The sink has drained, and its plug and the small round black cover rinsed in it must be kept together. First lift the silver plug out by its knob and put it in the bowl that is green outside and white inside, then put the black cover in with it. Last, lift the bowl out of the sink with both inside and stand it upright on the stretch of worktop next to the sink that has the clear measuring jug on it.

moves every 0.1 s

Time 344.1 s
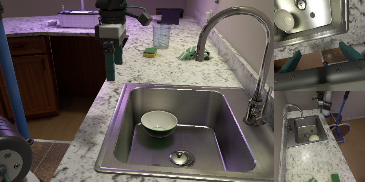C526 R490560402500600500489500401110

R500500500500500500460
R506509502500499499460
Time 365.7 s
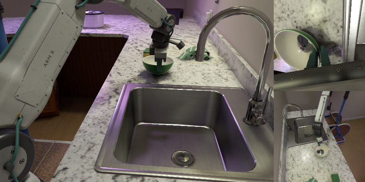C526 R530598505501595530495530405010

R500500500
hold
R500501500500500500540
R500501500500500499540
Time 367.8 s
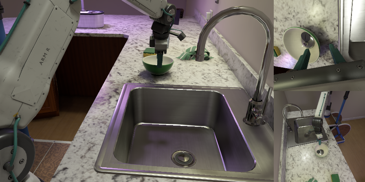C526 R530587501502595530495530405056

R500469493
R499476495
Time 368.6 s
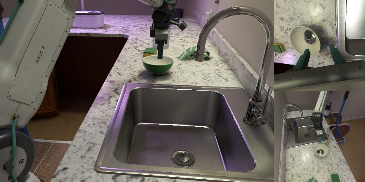C526 R530578499501595530495530405056

hold
hold
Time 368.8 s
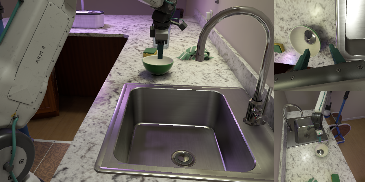C526 R530578499501595530495530405056

hold
hold
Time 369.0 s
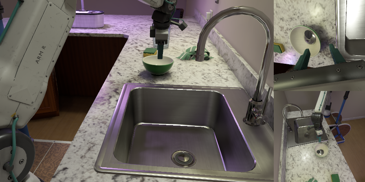C526 R530578499501595530495530405056

hold
hold
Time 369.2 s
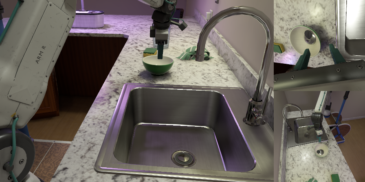C526 R530578499501595530495530405056

done
